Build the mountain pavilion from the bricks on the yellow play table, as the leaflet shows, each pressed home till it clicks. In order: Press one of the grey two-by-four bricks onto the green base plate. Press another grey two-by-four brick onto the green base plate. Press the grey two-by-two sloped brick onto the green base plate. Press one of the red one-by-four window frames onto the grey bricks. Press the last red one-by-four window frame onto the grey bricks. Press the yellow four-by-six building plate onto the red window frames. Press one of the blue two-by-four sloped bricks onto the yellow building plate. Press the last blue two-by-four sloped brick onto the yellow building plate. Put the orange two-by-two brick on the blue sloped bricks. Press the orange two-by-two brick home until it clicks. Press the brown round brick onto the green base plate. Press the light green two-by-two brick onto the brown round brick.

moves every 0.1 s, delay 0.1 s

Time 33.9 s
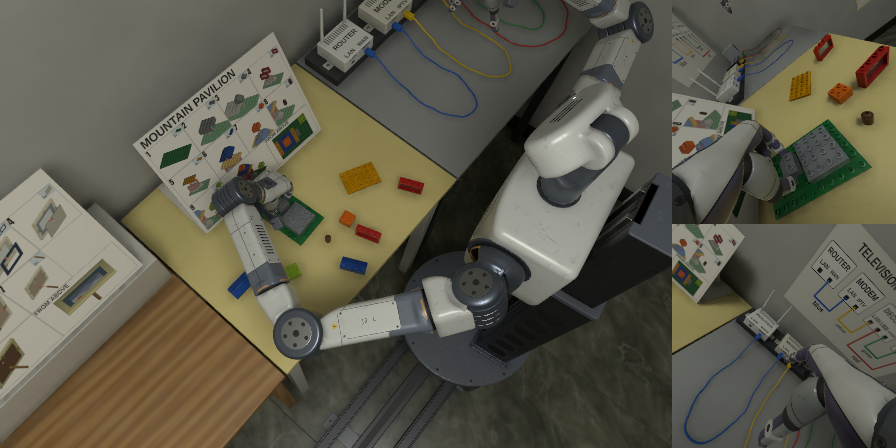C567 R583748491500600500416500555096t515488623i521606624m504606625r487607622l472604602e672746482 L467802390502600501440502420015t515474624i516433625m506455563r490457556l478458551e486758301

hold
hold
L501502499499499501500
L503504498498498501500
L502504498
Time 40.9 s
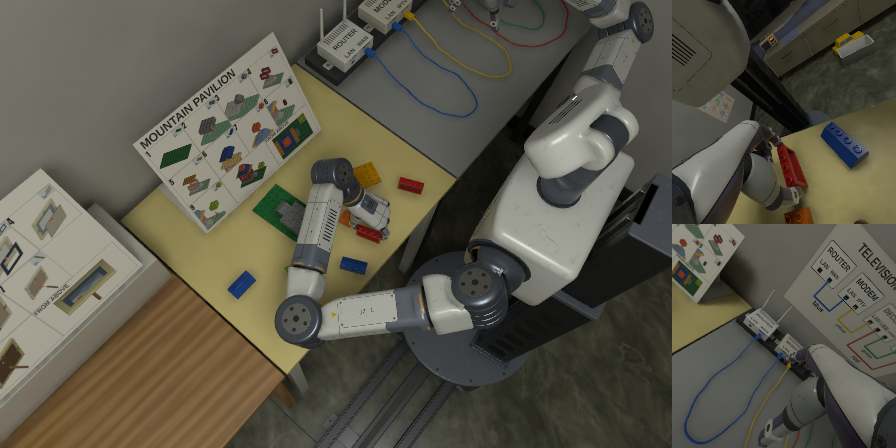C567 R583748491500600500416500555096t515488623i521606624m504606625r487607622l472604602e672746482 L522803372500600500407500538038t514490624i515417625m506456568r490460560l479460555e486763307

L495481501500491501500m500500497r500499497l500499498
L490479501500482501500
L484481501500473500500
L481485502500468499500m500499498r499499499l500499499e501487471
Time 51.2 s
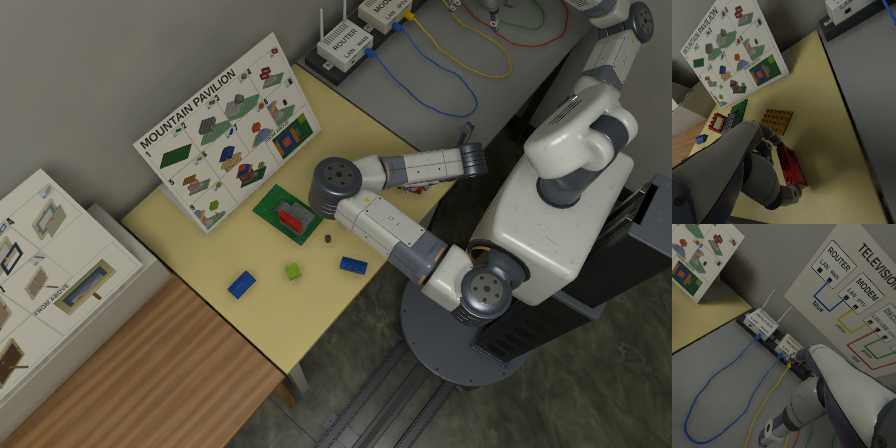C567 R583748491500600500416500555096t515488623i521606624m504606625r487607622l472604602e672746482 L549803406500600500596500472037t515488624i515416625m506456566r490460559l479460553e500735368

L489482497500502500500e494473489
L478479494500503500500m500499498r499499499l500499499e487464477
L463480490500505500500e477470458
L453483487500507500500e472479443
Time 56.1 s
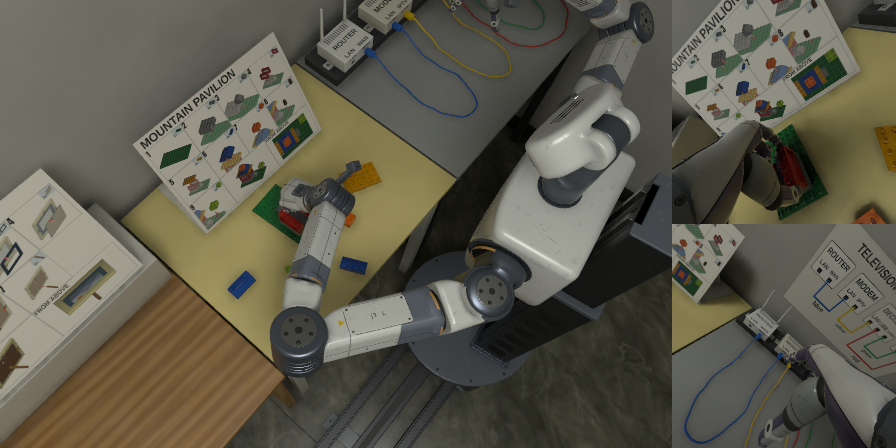C567 R583748491500600500416500555096t515488623i521606624m504606625r487607622l472604602e672746482 L481797387500600501580501440038t515488624i515416625m506455563r490457556l478458551e486728291

L499510499
L499510499
hold
hold
L500505500t501483498i502516498
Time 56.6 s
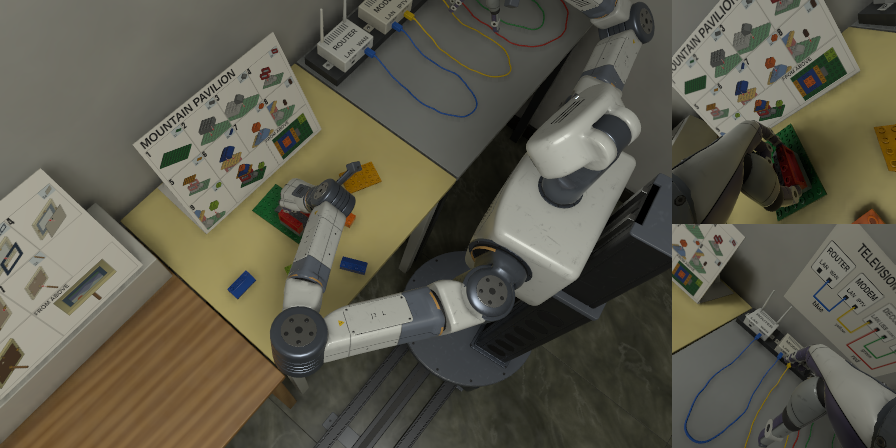C567 R584748491500600500416500555096t515488623i521606624m504606625r487607622l472604602e672746482 L481797387500600502580501440038t515488624i514417625m506455563r490457556l478458551e486729292

L500501500500500500500t500500501i500501500
L500500500t500502500i500498500
Lt500504500i500496500
Lt500509499i500492500m500501503r500501502l500501501
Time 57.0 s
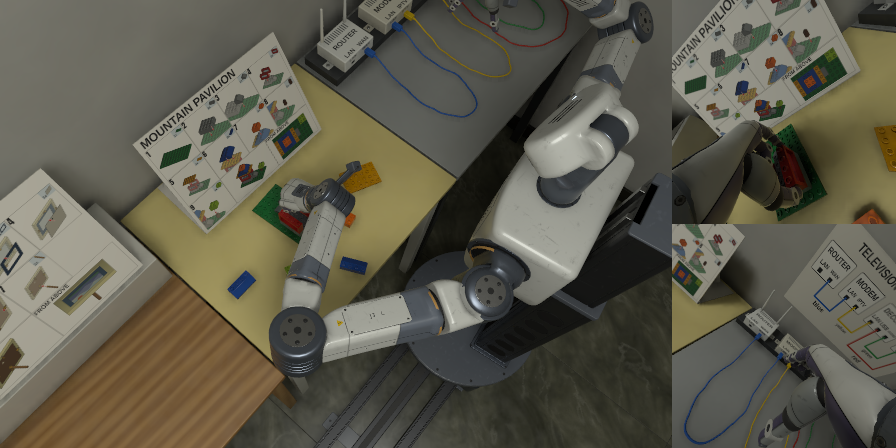C567 R583748491500600500416500555096t515488623i521606624m504606625r487607622l472604602e672746482 L481797387500600502580501441042t515491624i514414625m506455563r490457556l478458551e486729291

Lt500508500m500501506r500502504l501503503
Lt500504500i500498500m500500506r500501503l500502505
Lm500501505l500500502
Lt500502501i500498501m500501503r500500502l500500501
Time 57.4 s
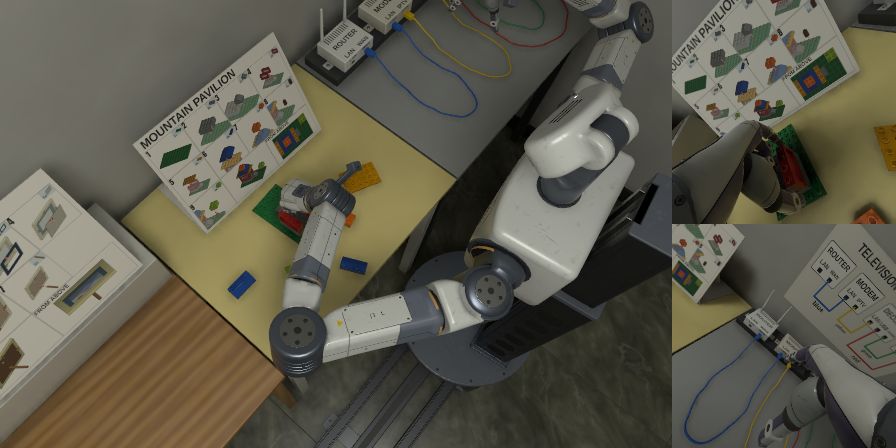C567 R583748491500600500416500555096t515488623i521606624m504606625r487607622l472604602e672746482 L481797387500600502580501440052t515499624i514408625m506456568r490459560l479461554e486729291

Lt500507500i500492500m500501503r500501503l501500501
Lt501511499i501488498m500499503r500501505l501501502
Lt501511498i501490498m500499503r500501504l501501502
Ll500500502
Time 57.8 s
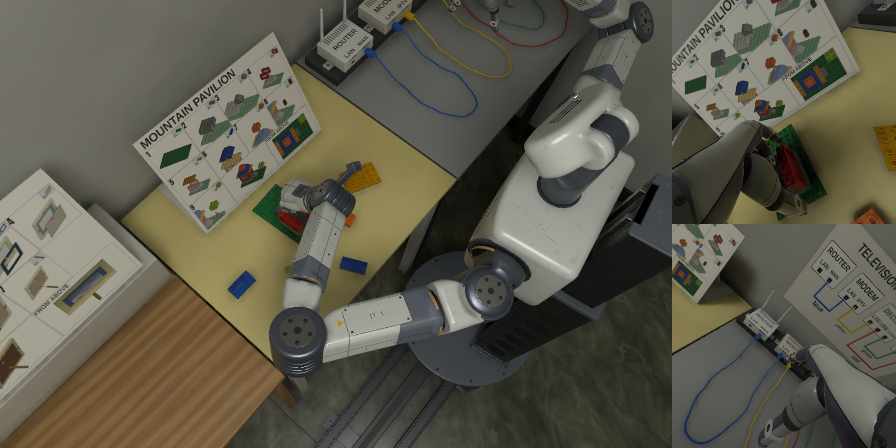C567 R583748491500600500416500555096t515488623i521606624m504606625r487607622l472604602e672746482 L481797387500600502580501440065t515507624i515398624m506457573r490460564l479461556e486729291

Lr500500502l500500502
hold
Ll500500501
Ll500499501
L500499500
L500494500
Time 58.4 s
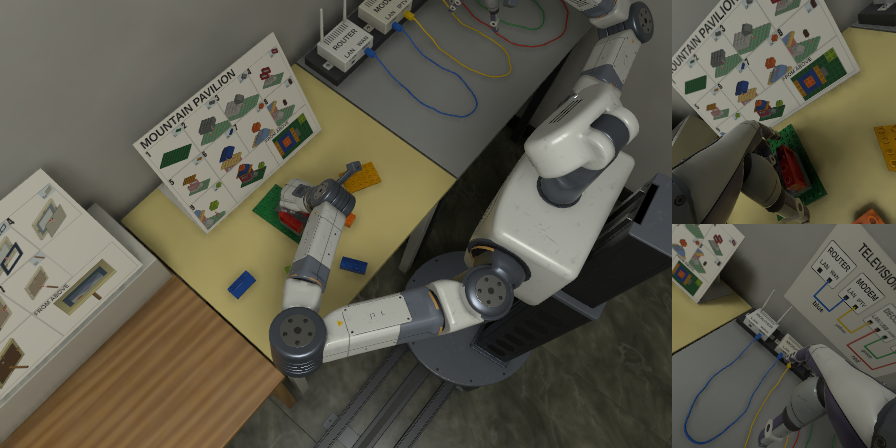C567 R583748491500600500416500555096t515488623i521606624m504606625r487607622l472604602e672746482 L481797387500600502580501440072t515512623i515394624m506456574r490460566l479461559e486729291

L500489501
L502484502500501500500e501490499
L507483505500503500500t500487502i500506502e501488503
L517488512499507500500t500483500i500512502
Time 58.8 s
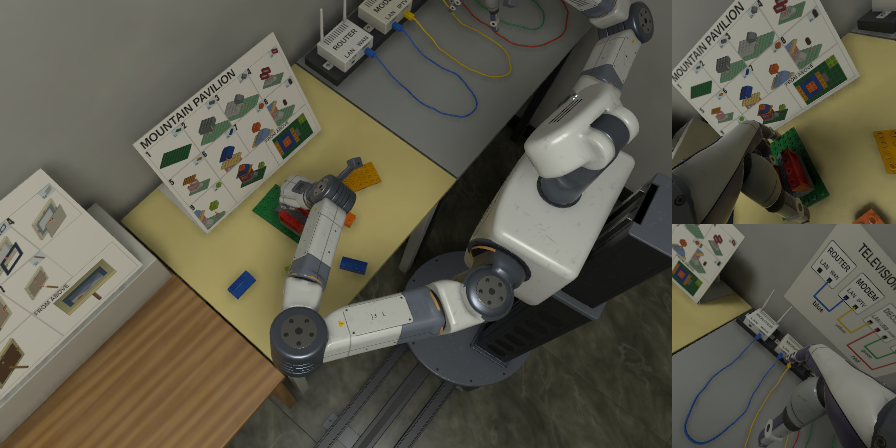C567 R583748491500600500416500555096t515488623i521606624m504606625r487607622l472604602e672746482 L481793387500600502580501440072t515512623i515394624m506456574r490460566l479461559e486726291

L527495519499511500500t500484496i500512501
L535501526500514500500i500511497
L541507529500516500500t500496497i500507495e495499535
L543512530500517500500t500491498i500509501m500500499r500500499l500500499e495501538
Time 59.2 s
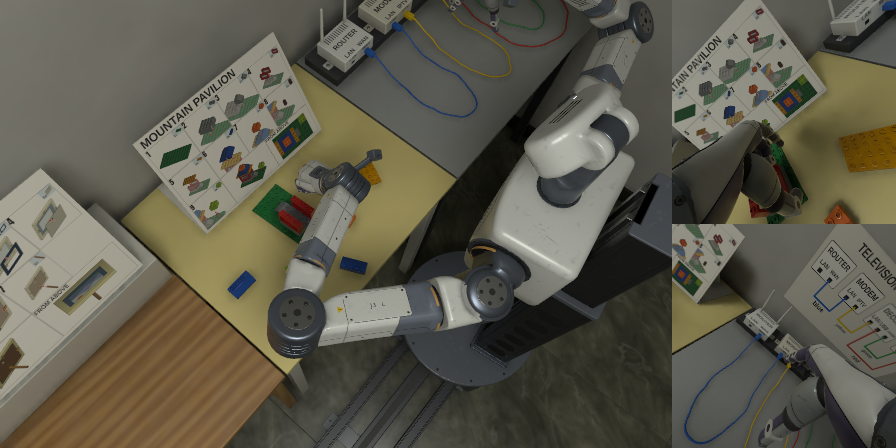C567 R583748491500600500416500555096t515488623i521606624m504606625r487607622l472604602e672746482 L493790396500600501568501427045t516493620i515411624m506456574r490460566l479461559e485724298

L542516530499517500500t499499498i499500499m499500500l501500500e496505540
L537519527499515499500t500498498i500503499m499500500e498509539
L532520523500513499500t500494499i501509498m500500498r500499498l500500498e499511532
L525521517501510500500t501487498i502515498m501500497r500500497l500500497
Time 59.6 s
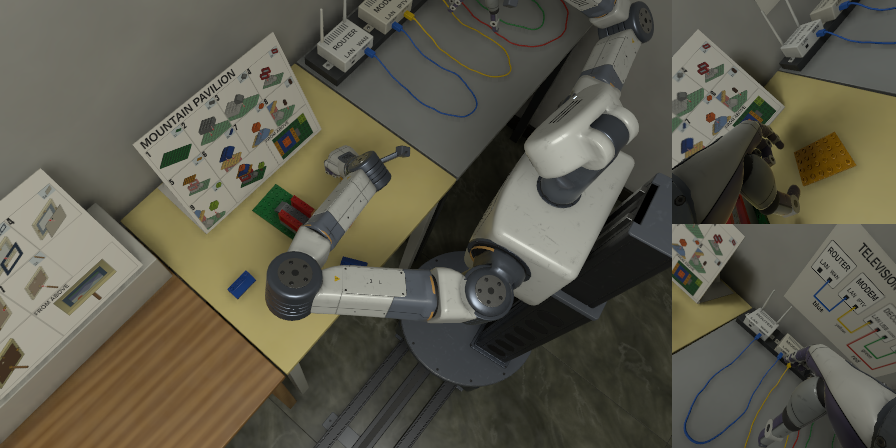C567 R583748491500600500416500555096t515488623i521606624m504606625r487607622l472604602e672746482 L510797409500600499550500413038t515489618i515416622m506456574r490460566l479461559e483726315

L518520512500507500500t499505500i500496497m501500501r500500501l500500501
L510516507500504500500i499490497l500500502
L505513504500502500500
L501508501t500503500
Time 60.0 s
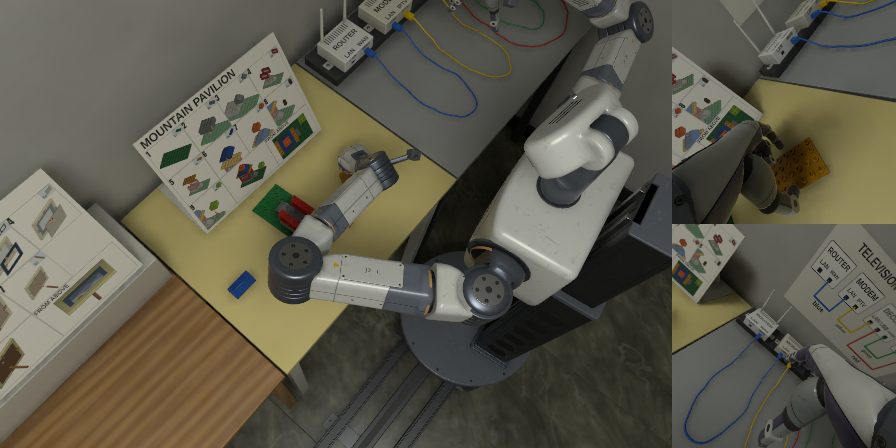C567 R583748491500600500416500555096t515488623i521606624m504606625r487607622l472604602e672746482 L517805413500600500541500409040t515491618i515416619m507456574r490460566l479461559e483731324

L500503500
hold
L500500500
hold
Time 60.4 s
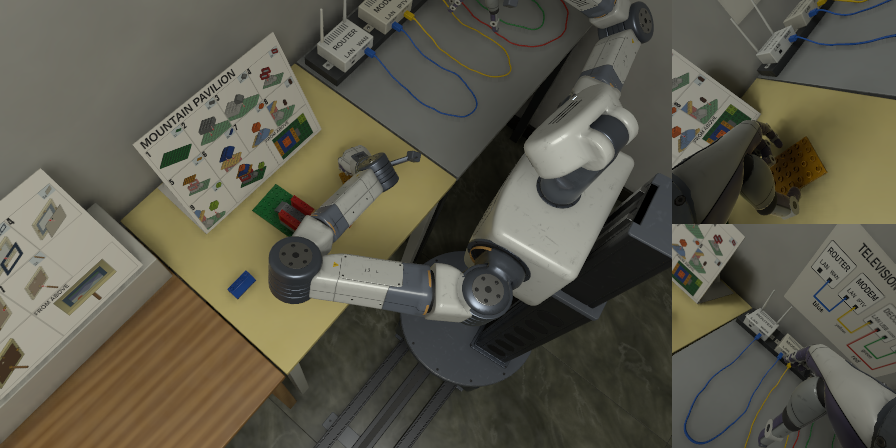C567 R583748491500600500416500555096t515488623i521606624m504606625r487607622l472604602e672746482 L517806414500600500541500409042t515492618i515414619m507456574r490460566l479461559e483733325

hold
L500503500
L500506500
L500508500
L500507500
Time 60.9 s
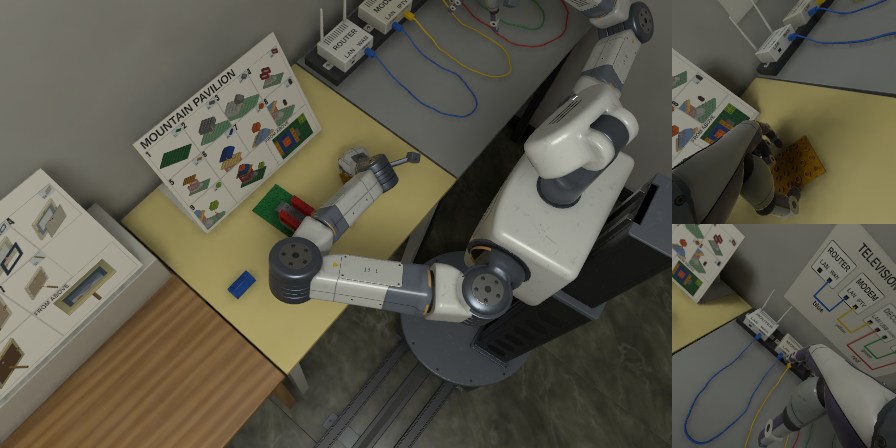C567 R583748491500600500416500555096t515488623i521606624m504606625r487607622l472604602e672746482 L517808414500600500541500409042t515492618i515414619m507456574r490460566l479461559e483734325

L500504500
L500502500t500498497i500505493
L500502500t500495493
L500503500t500496492i500504492
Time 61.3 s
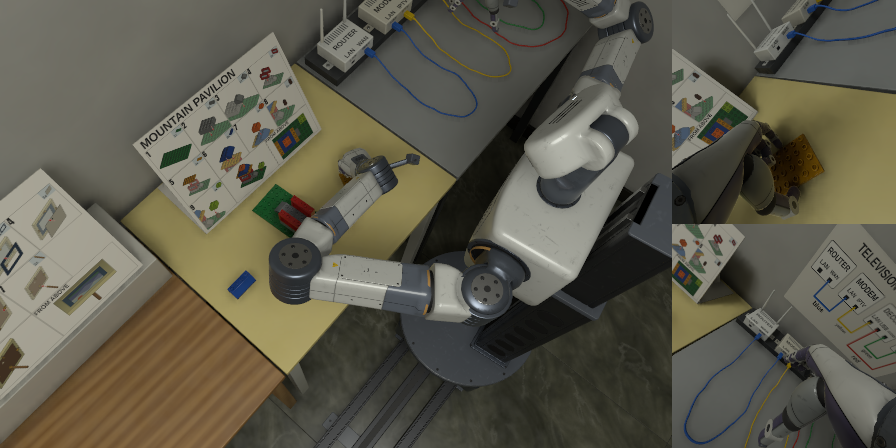C567 R583748491500600500416500555096t515488623i521606624m504606625r487607622l472604602e672746482 L517809414500600500541500409038t515490616i515418615m507456574r490460566l479461559e483735325

L500503500t501496493i501504494
L500503500t501498498i500501500
L500502500t500497500i500503500m500500499r500500499
Lt500494499i501506498m500500497r500500497l500500498
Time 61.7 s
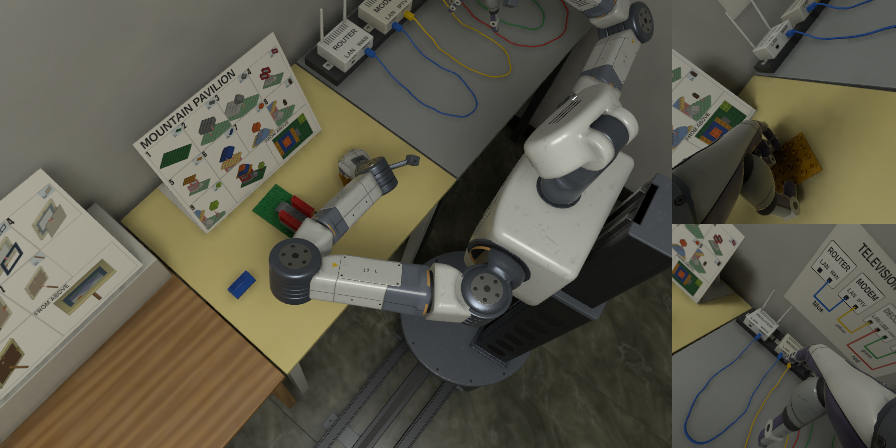C567 R583748491500600500416500555096t515488623i521606624m504606625r487607622l472604602e672746482 L517810414500600500541500409032t515485609i516422610m507456574r490460566l479461559e482736325

L500502500t500496499i501504497
Lt501496499i501504498m500500497r500500497l500500497
Lt501495499m500500497r500500497
Li501505498m500500497l501499498
Lt501494499i501506498m500500497r500499498l501499498
hold
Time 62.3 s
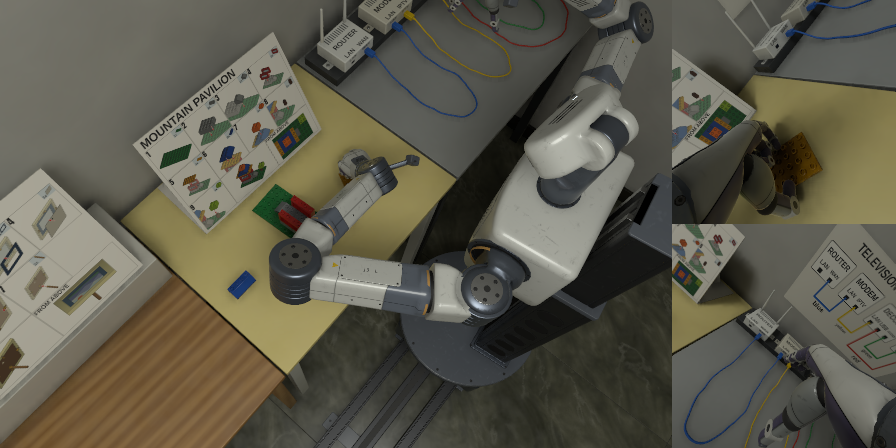C567 R583748491500600500416500555096t515488623i521606624m504606625r487607622l472604602e672746482 L517811414500600499541500409031t515485608i516422608m507456569r490460561l479460555e483736325

Lt501492499i501508498m500500497r499499498l500500498
hold
L500499500t501491499i501509498m500499497r500499497l500500498
L500494500e500492500
L498487499501501500500t501491497i501509497m500499498r500499498l500499498
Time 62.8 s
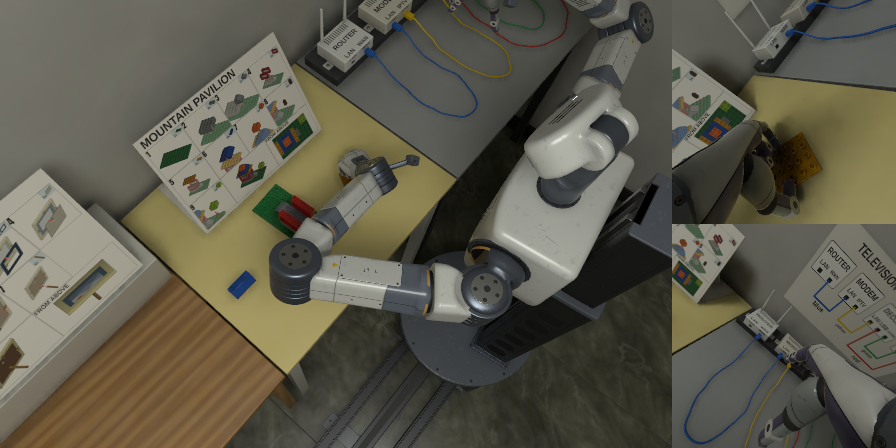C567 R583748491500600500416500555096t515488623i521606624m504606625r487607622l472604602e672746482 L517811414500600499541500409031t515485608i516422608m507456565r490459559l479460553e483736325

L492476494501506500500
L484469487500512500500
L474467480499519500500
L468471475499524499500e506468449
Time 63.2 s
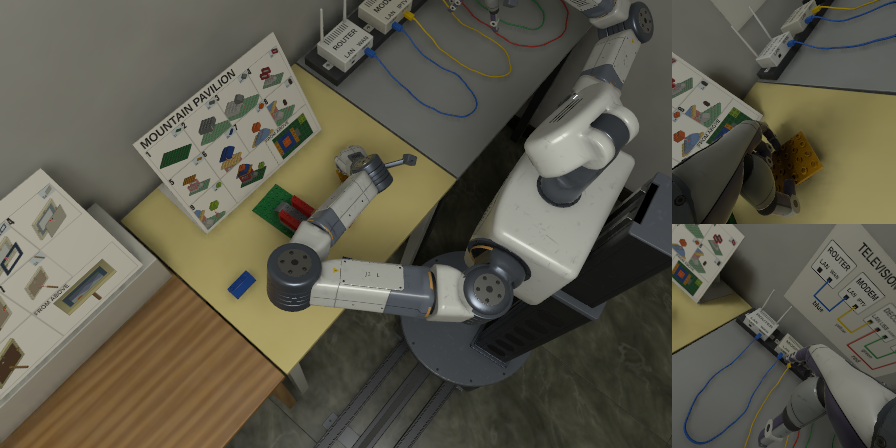C567 R583748491500600500416500555096t515488623i521606624m504606625r487607622l472604602e672746482 L515804412500600500536500407030t516484608i516422608m507455563r490458557l478459551e482728318

L467476475500525499500e509471454
L469481478501522499500
L470485479501522500500e504509465
L469488477500523500500e501528469
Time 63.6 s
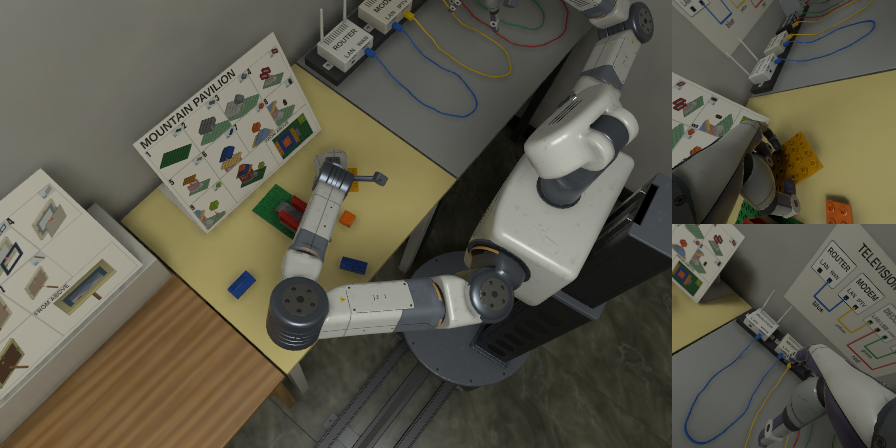C567 R583748491500600500416500555096t515488623i521606624m504606625r487607622l472604602e672746482 L502792402500600500504500400030t516483608i516422608m507455563r490458556l478459551e486718299

L468491475499524500500e501534473
L466493473499526500500
L466497473500526500500
L472502478501523499500
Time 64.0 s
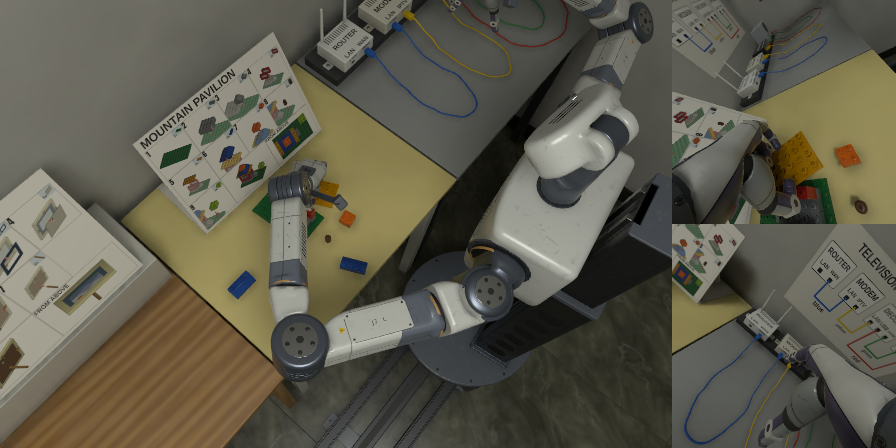C567 R583748491500600500416500555096t515488623i521606624m504606625r487607622l472604602e672746482 L489787392500600500471500404030t516483608i516422608m507455563r490458556l478459551e487729288

L478508483500518499500
L486512490499511500500
L493514495499505501500
L498510499
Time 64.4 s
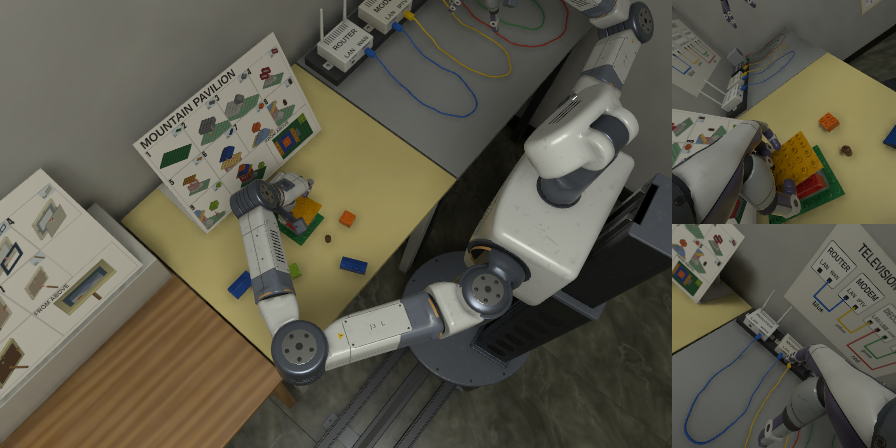C567 R583748491500600500416500555096t515488623i521606624m504606625r487607622l472604602e672746482 L478790382501600500443501418030t516484608i516422608m507455563r490458556l478459551e486734288

hold
L500501500
L500500500500500500500
hold
hold
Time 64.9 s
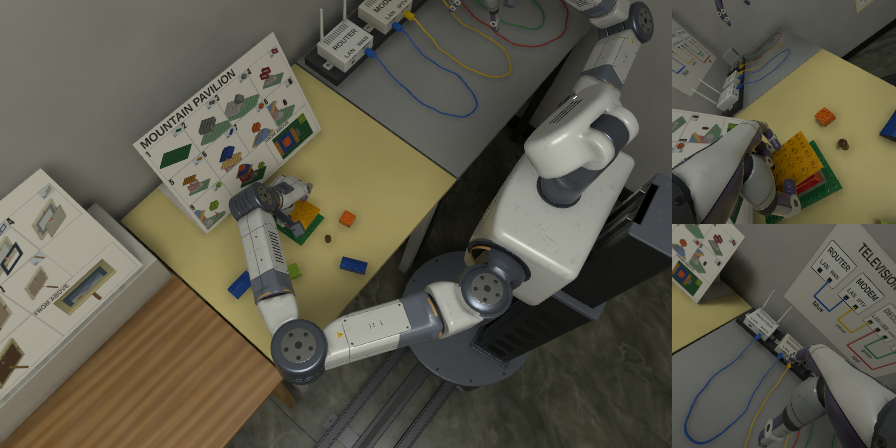C567 R583748491500600500416500555096t515488623i521606624m504606625r487607622l472604602e672746482 L477792382500600500442500419030t516484608i516422608m507455563r490458556l478459551e486735288

L499501500501503501500
L499502501502505501500
L499503501502504501500
L500503500
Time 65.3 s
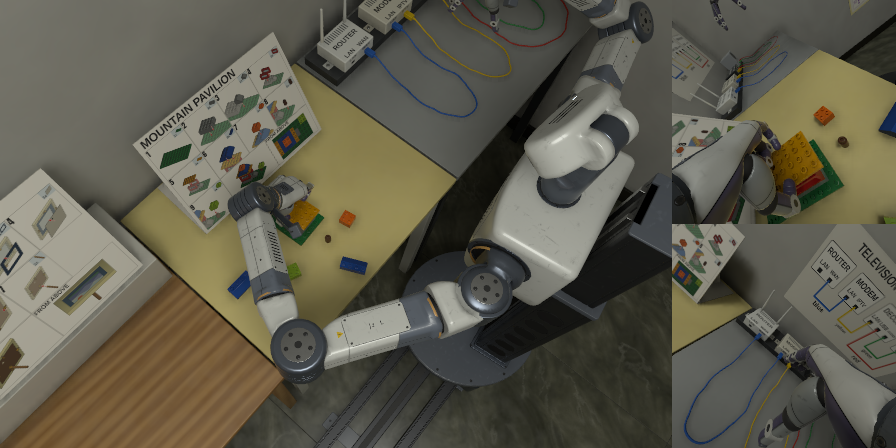C567 R583748491500600500416500555096t515488623i521606624m504606625r487607622l472604602e672746482 L477793382499600502438501421030t516484608i516422608m507455563r490458556l478459551e486736288

L500503500
L500503500
L500502500t499491497r500499499
hold
